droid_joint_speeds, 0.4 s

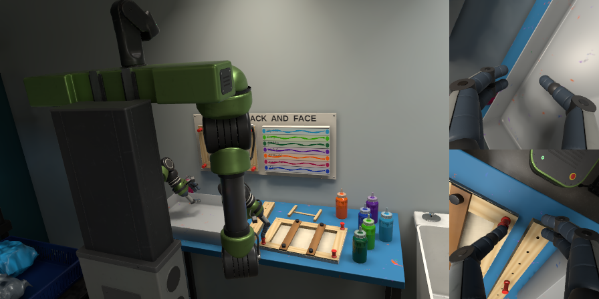R joints -25 -11 120 -41 -100 -107, 395 -155 60, 1 -1 -100, -52 86 -1, 50, tips 0 -34 145, 12 33 147, -12 33 147. L joints 11 12 93 30 -102 5, 640 222 87, 72 -26 -64, -68 -44 -59, 46, tips 0 32 145, 12 -31 147, -12 -31 147. Torso joints 679. Base. Camera -713 -571 805, 87 40 -30, 39 -92 -10

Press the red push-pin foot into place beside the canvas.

[0.01, 0.00, -0.04, 0.01, 0.03, 0.02, 0.60, 0.000, 0.000, 0.000, 0.000, 0.000, 0.000, 0.000, 0.000, 0.000, 0.00, 0.01, -0.01, 0.00, 0.00, 0.00, 0.63, 0.000, 0.000, 0.000, 0.000, 0.000, 0.000, 0.000, 0.000, 0.000, -0.002, 0.000, 0.000, 0.000]
